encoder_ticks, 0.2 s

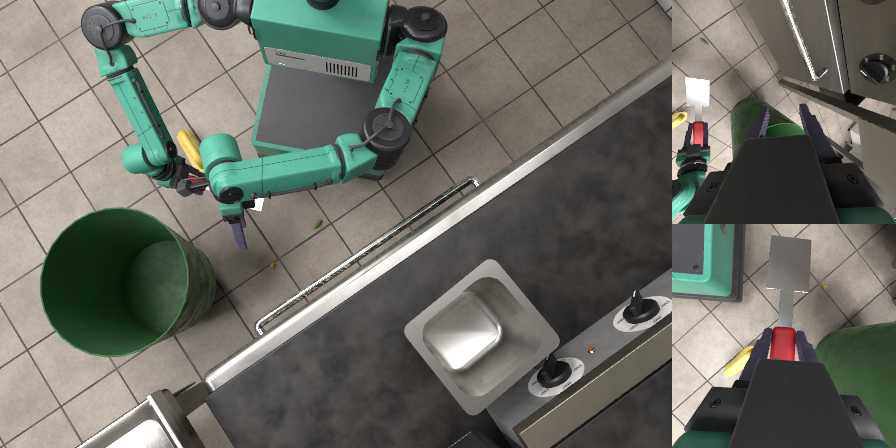R joints 54 77 -90 105 98 -48 -73, 369 -292 316, 0 39 -92, 100 -1 0, 35. L joints 105 -3 -83 61 -107 95 -10, 511 -87 663, 46 10 -88, 83 29 47, 45. Torso joints 335. Camera 610 134 1817, -13 -3 -99, -19 98 0
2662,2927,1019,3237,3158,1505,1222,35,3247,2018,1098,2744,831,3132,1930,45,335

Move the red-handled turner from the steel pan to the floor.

2652,2933,1034,3244,3154,1499,1226,25,3247,2018,1105,2742,826,3137,1927,45,309
